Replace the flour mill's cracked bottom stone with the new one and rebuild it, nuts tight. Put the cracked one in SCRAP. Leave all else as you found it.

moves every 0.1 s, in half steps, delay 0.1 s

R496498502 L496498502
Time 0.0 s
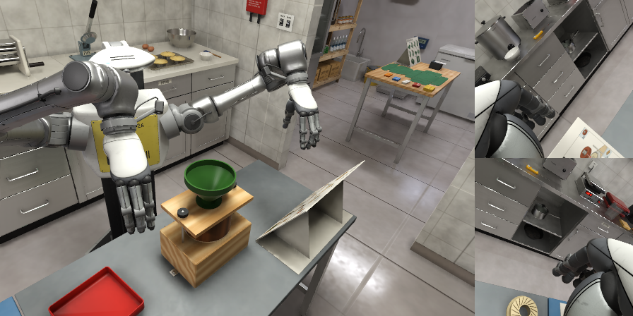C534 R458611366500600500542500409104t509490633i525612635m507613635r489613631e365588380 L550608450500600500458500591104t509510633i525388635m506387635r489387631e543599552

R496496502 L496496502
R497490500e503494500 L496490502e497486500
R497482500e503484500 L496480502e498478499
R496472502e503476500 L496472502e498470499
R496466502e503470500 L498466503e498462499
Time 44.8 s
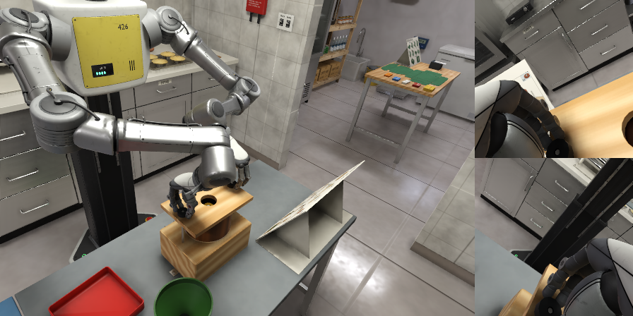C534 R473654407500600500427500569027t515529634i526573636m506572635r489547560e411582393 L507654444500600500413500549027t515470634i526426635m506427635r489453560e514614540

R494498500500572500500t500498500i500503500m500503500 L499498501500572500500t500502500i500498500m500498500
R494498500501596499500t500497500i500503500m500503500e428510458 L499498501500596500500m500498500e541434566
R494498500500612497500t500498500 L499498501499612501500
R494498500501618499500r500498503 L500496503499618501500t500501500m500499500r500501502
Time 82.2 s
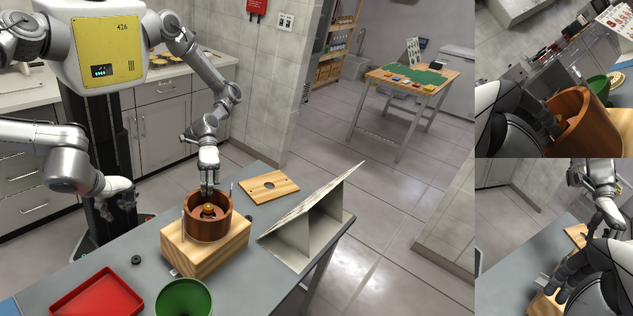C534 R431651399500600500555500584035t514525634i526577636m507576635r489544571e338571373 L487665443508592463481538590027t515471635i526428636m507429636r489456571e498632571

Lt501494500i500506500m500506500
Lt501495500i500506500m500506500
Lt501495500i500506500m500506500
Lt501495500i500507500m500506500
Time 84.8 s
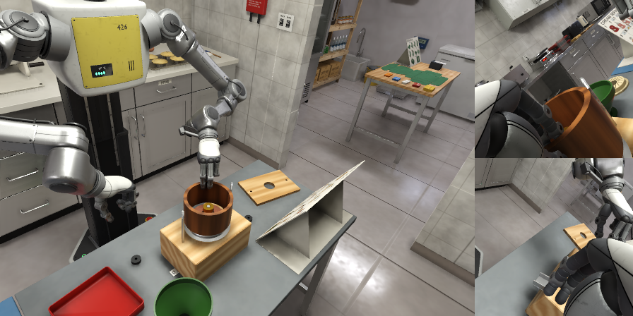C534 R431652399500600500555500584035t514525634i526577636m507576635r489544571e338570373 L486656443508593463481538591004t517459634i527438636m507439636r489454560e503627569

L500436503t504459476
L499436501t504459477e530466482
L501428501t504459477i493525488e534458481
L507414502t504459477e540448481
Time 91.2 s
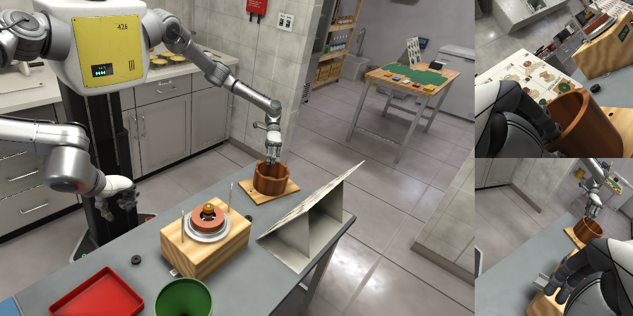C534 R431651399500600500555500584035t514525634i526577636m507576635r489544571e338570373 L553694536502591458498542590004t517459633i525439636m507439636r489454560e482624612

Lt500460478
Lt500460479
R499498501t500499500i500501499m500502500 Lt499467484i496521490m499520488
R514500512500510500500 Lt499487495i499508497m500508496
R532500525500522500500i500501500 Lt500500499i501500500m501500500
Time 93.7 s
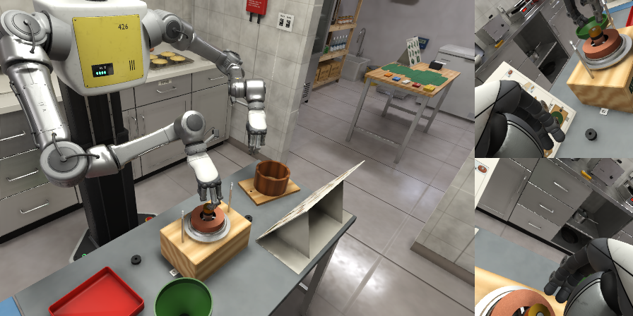C534 R490658426500600500553500415038t514524634i526578635m507578635r489544571e397623408 L524655499501600497481504598025t515470634i525429635m507429635r489456571e497609611

L481484480
L492494494501500501500
R496498501
hold
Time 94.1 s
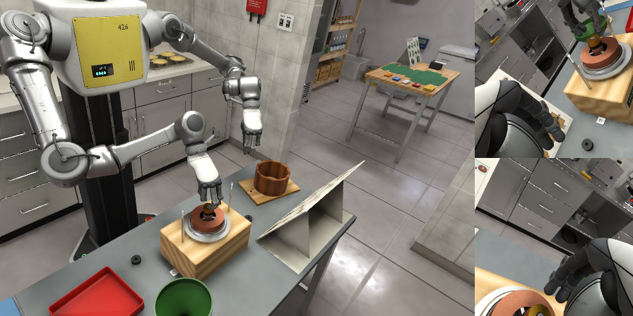C534 R490658426500600500553500415038t514524634i526578635m507578635r489544571e398623408 L520651494500600500479500598025t515470634i525429635m507429635r489456571e500611604

hold
hold
R496498498
R494498497 L497498500
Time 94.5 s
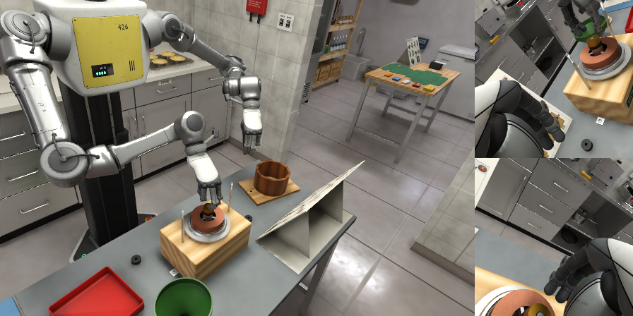C534 R490658426500600500553500415038t514524634i526578635m507578635r489544571e398623408 L520651494500600500479500598025t515470634i525429635m507429635r489456571e500611604

hold
L496498498
hold
hold
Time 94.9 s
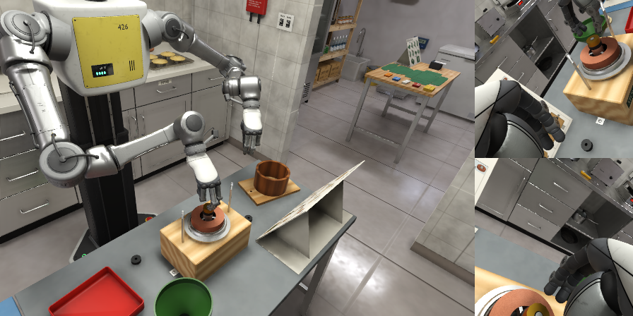C534 R490658425500600500553500415038t514524634i526578635m507578635r489544571e397623408 L520651493500600500479500598025t515470634i525429635m507429635r489456571e500611604

R499510501
R500522503
R500528503
R499526501e497504503
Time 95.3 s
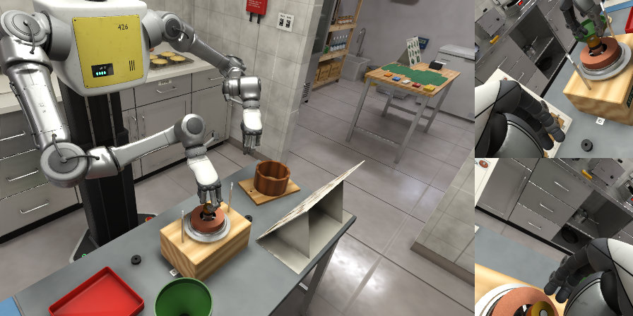C534 R490661426500600500553500415038t514524634i526578635m507578635r489544571e397624409 L520651493500600500479500598025t515470634i525429635m507429635r489456571e500611604

R496516501
hold
hold
hold
Rt500503500i500496500m500497500
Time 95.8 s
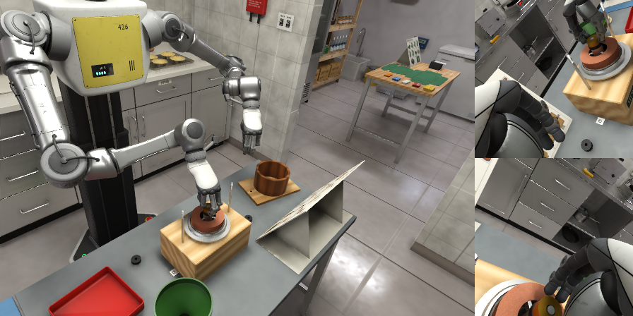C534 R490664426500600500553500415038t514524634i526578635m507578635r489544571e396624409 L520651493500600500479500598025t515470634i525429635m507429635r489456571e500611604

R497498500500498500500t501505500i500495500m500496500
Ri500495500m500496500
R497498500500498500500t501504500i500495500m500496500
R497498500500494500500t500503500i499500500m500501500
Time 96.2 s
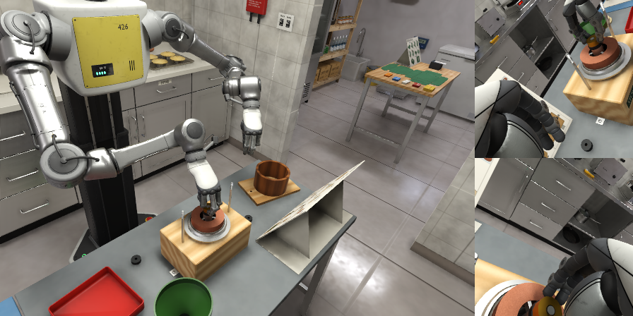C534 R490664426500600500554500416030t515529634i526574636m507575635r489544571e396624409 L520651493500600500479500598025t515470634i525429635m507429635r489456571e500611604

R497498500500488500500t500499500i499498500m500499500
R496498501501466499500t501512497i499492498m500494498r500500499
R496498498501440499500t502525492i499485496m499487496r500500497e465470448
R494498497500412500500t503533487i498482494m499483493
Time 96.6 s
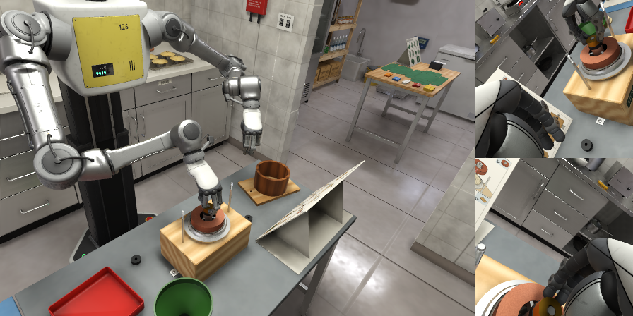C534 R490664426500600500568500426027t515530634i526572636m507574635r489544570e394623406 L520651493500600500479500598025t515470634i525429635m507429635r489456571e500611604

R494498497500390500500t503532487r500500497e450430418
R496498498501378499500t503533487i497482494m500483494r500500497
R496496498503378500500t503532487r500500497
R497496497504392499500t503532487r500500497
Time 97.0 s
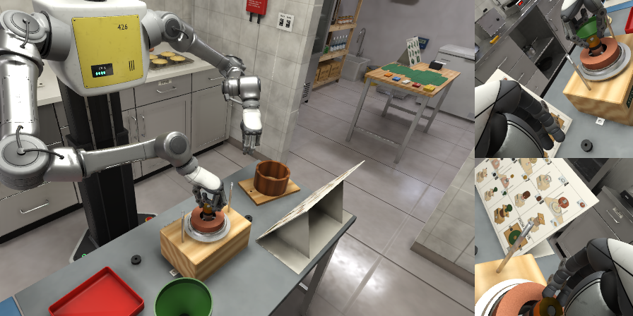C534 R490664426499600498600501497025t515531634i526571635m506573635r489544566e385610391 L519651493500600500479500598025t515470634i525429635m507429635r489456571e500611604

R497498497504408499500t503532487r500501497
R497498497503416500500t503533487r500501497
R499498496501418501500t503533487r500501497
R500498497500420500500t503533487r500501498e556472519
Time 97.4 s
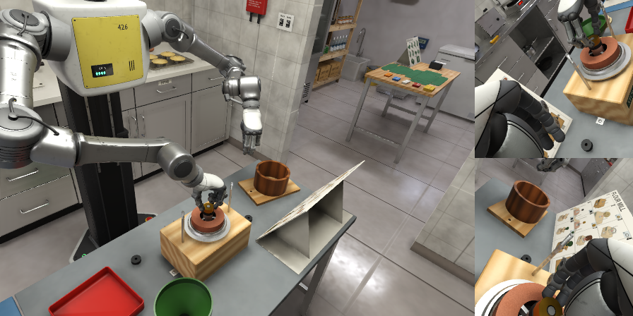C534 R490664425500600499580501560025t515531634i526571635m507573635r489545562e391587382 L520651493500600500479500598025t515470634i525429635m507429635r489456571e500611604

R500498497500418500500t503533487
R500498497501404501500t503533487r500502499
R500498497501388501500t503533487
R500498500501378501500t503532487
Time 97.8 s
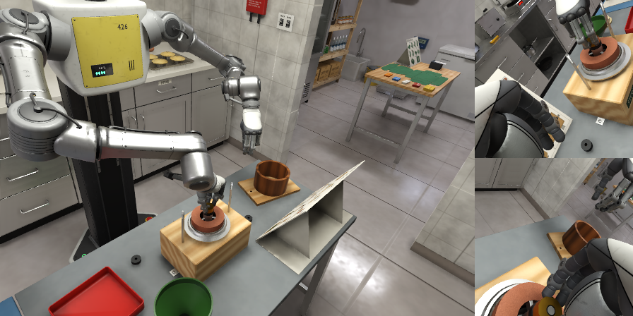C534 R490664425501600499527501596024t515531634i527571635m507573635r489547560e402585388 L519651493500600500479500598025t515470634i525429635m507429635r489456571e500611604

R501498501500376503500t503532487e623498607
R500498503499376501500t503532487
R500496503499384501500t503532487
R497496503497426503500t502532487m499483493
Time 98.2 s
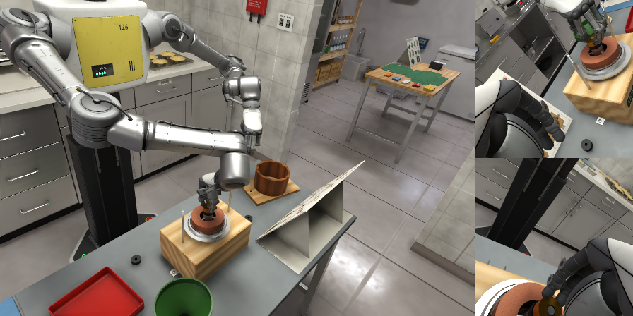C534 R490664425501600501443500582024t515531634i527571635m507573635r489547560e423586406 L520651493500600500479500598025t515470634i525429635m507429635r489456571e500611604

R497496503497470503500t502532487
Rt502532487
Rt502532487
Rt501525491i497486496m500487495
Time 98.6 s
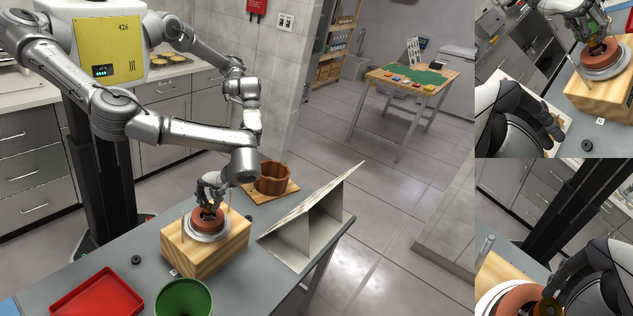C534 R491664425500600501426500567024t515531634i526571635m506572635r489547560e430586415 L520651493500600500479500598025t515470634i525429635m507429635r489456571e500612604

Rt500509498i499495499m500496499
R497498503500502500500t500499500i501500500m500501500
R497498503500508500500i500501500
R496498501500518500500m500501500
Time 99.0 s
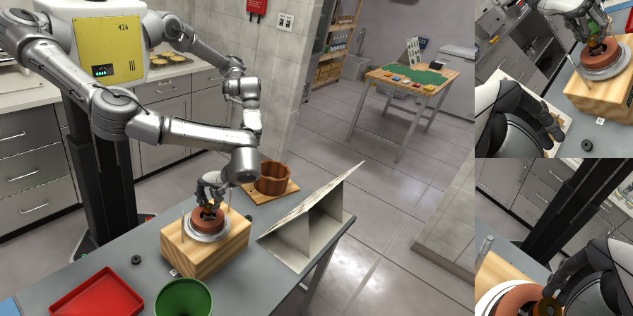C534 R491664425500600500427500568028t515529634i527573636m506574635r489547560e431586415 L520651493500600500479500598025t515470634i525429635m507429635r489456571e500611604

R496498501500544500500t500500499i499501500e478498471
R494498500499572499500t500498500i500502500m500503500
R494498497499596499500t499497500i500504500m500503500
R492498497501612499500t499497500i500503499m500502500e405506408
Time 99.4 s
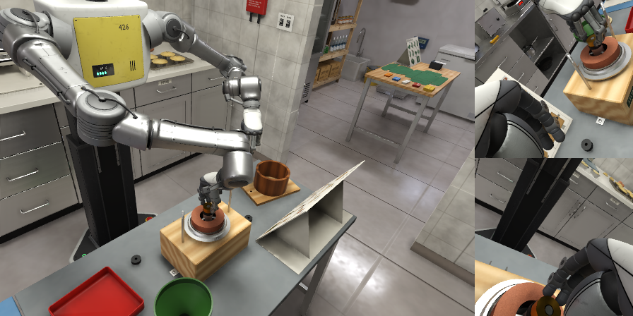C534 R491664425500600499457501590032t515527634i527575636m506576635r489547560e425586408 L520652494500600500479500598025t515470634i525429635m507429635r489456571e500611604

R492498497503620497500i500501500r500499502e395498409
R493498498503618497500r500498505e399492422
R496496501502604496500i499499500m501500500r500499506
R494498503502590496500r500499506
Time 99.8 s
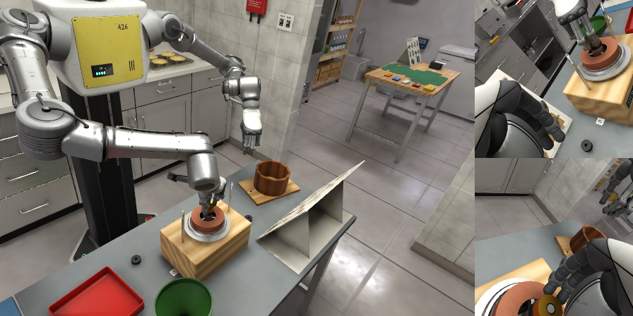C534 R490664424498600499538502592036t514525634i527577636m506577635r489545564e405585389 L519651493500600500479500598025t515470634i525429635m507429635r489456571e500611604

R494498503502582496500r500499505
R494498503503580497500r500498504e444532481
R494498505502580496500t500500501
R494500503500586497500r500499502
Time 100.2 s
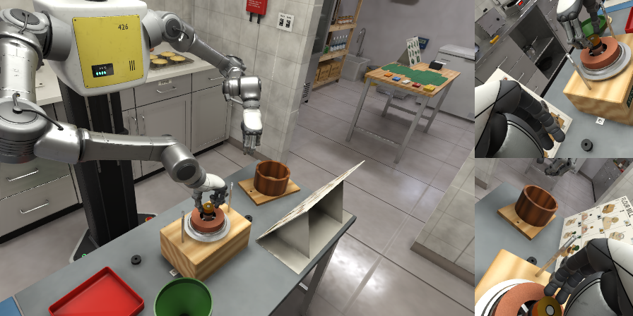C534 R490664425498600500584502554036t514525634i526576635m507577635r489544570e393584382 L520652494500600500479500598025t515470634i525429635m507429635r489456571e500611604

R497498503499600496500r500500501
R498500504497612497500
R500498503497620497500
R501498501497622497500
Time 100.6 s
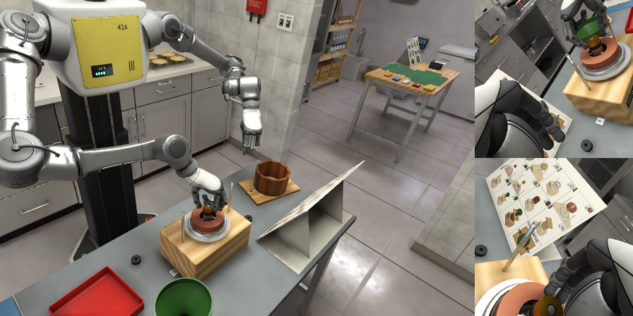C534 R490664425499600501599502484036t514525634i526576635m507577635r489543571e385606388 L519651493500600500479500598025t515470634i525429635m507429635r489456571e500611604

R499500501496622498500e560572589
R497498503496610501500e571544581
R499496501494568500500
hold
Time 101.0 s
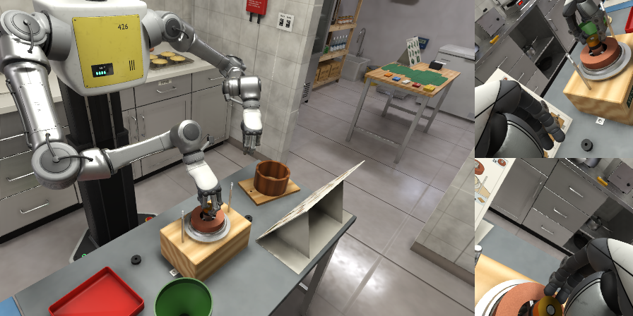C534 R490664426500600502557501418036t514525635i526576635m507577635r489543571e394622405 L520652493500600500479500598025t515470634i525429635m507429635r489456571e500611604

hold
hold
R497498500500500500500t501503500i500498500m500498500
Rt501506500i500495500m500495500
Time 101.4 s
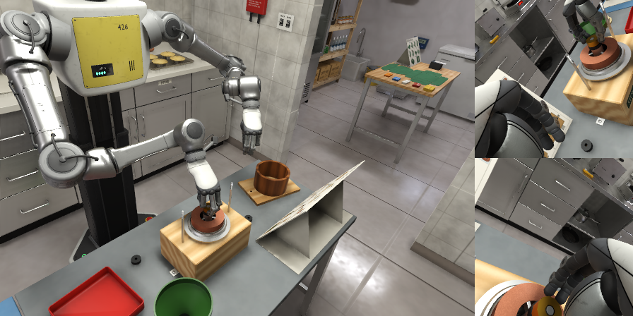C534 R490664425500600500553500415035t514525635i526576635m507577635r489543571e397623407 L519651493500600500479500598025t515470634i525429635m507429635r489456571e500612604

R499498501500498500500m500495500
Rt501505500i500498500m500495500
R494498500500494500500t500505499i500498500m500498499
R494498500500488500500t501514496i499494498m500494497r500500497
